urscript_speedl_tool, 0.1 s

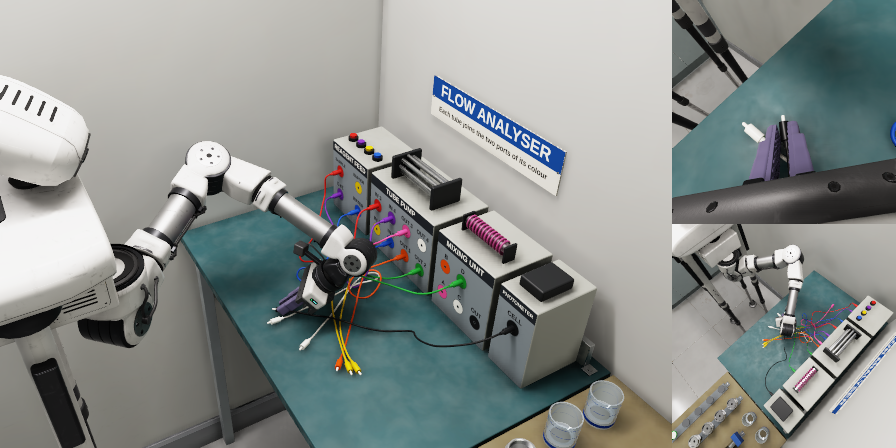R -114 1008 1092, -71 70 11, 15 0 99, 10. Base. Camera 1028, 0 58 81, 100 0 0

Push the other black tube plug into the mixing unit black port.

speedl(in_tool([0.057, -0.003, -0.057, 0.19, -0.03, -0.22]), a=5)
rq_move(255)
set_base([0.000, 0.000, 0.00])
